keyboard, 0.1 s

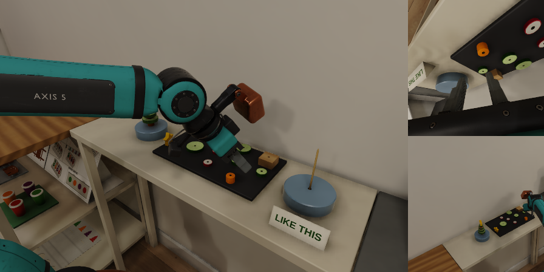R 72 347 495, 55 81 22, -39 1 92, 38. Camera 429, -1 49 87, 100 3 0

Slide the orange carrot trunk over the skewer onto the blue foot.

> a6 f5 w3
